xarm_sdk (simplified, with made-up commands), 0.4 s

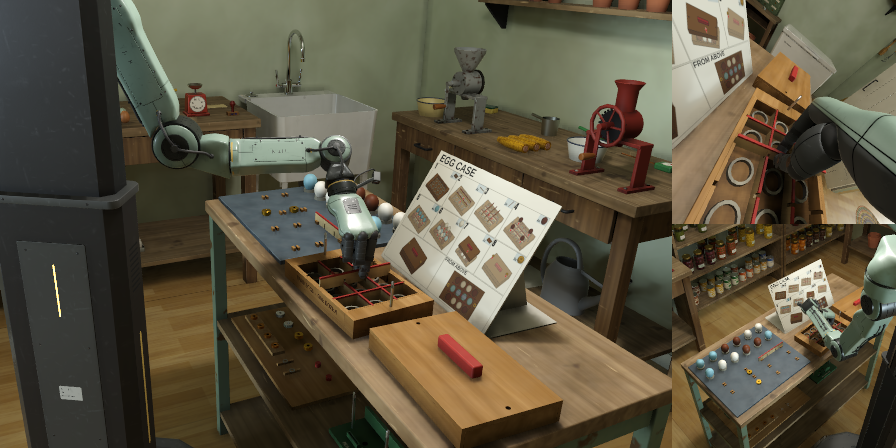R 53 -562 65, -5 -3 -100, -92 -39 6, 0, tips 20 46 148, 22 64 150, 8 54 76, -14 52 68. Base. Camera -1223 -587 674, 93 6 -37, 8 -100 4
arm.set_servo_cartesian([53.2, -562.1, 64.6, 176.7, -0.3, -66.9])
arm.set_gripper_position(0)
arm.move_thumb(19.6, 46.0, 147.8)
arm.move_index(22.2, 63.5, 149.9)
arm.move_middle(8.2, 54.1, 75.7)
arm.move_ring(-13.8, 52.2, 67.6)
base.move(0.0, 0.0, 0.0)

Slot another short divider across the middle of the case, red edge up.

arm.set_servo_cartesian([53.9, -562.5, 61.8, 176.8, -0.3, -66.9])
arm.set_gripper_position(3)
arm.move_thumb(22.1, 57.0, 144.4)
arm.move_index(24.1, 51.4, 145.1)
arm.move_middle(8.2, 54.1, 75.5)
arm.move_ring(-13.7, 52.2, 67.6)
base.move(0.2, 0.0, 0.0)
